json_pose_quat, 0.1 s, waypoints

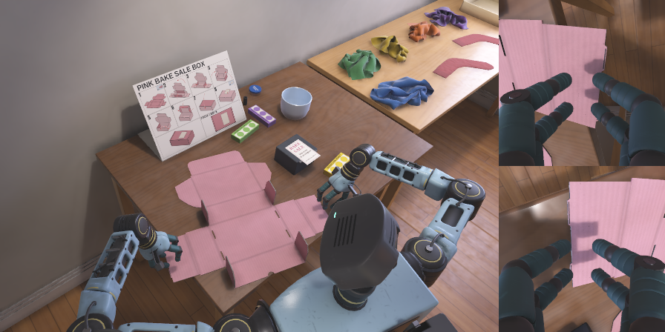R 458 -284 42, 0 38 -93, 0 93 38, 20, tips 18 -18 131, 19 18 131, -19 18 131, -19 -18 131. L 458 276 42, 0 -38 -93, 0 93 -38, 20, tips 19 18 131, 19 -18 131, -19 -18 131, -19 18 131. Base. Camera -149 364 1093, 60 -32 -73, -41 -91 7
{"right": {"position": [0.458, -0.284, 0.042], "rotation": [0.002, 0.000, 0.981, 0.192], "gripper": 0.020, "thumb": [0.018, -0.018, 0.131], "index": [0.019, 0.018, 0.131], "middle": [-0.019, 0.018, 0.131], "ring": [-0.019, -0.018, 0.131]}, "left": {"position": [0.458, 0.276, 0.042], "rotation": [0.001, 0.000, 0.981, -0.191], "gripper": 0.020, "thumb": [0.019, 0.018, 0.131], "index": [0.019, -0.018, 0.131], "middle": [-0.019, -0.018, 0.131], "ring": [-0.019, 0.018, 0.131]}, "base": [0.000, 0.000, 0.000]}

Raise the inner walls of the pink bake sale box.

{"right": {"position": [0.453, -0.275, 0.025], "rotation": [0.002, 0.001, 0.981, 0.192], "gripper": 0.021, "thumb": [0.018, -0.018, 0.132]}, "left": {"position": [0.465, 0.282, 0.025], "rotation": [0.000, 0.000, 0.982, -0.191], "gripper": 0.021, "thumb": [0.018, 0.020, 0.131], "index": [0.019, -0.018, 0.132], "ring": [-0.019, 0.019, 0.132]}}
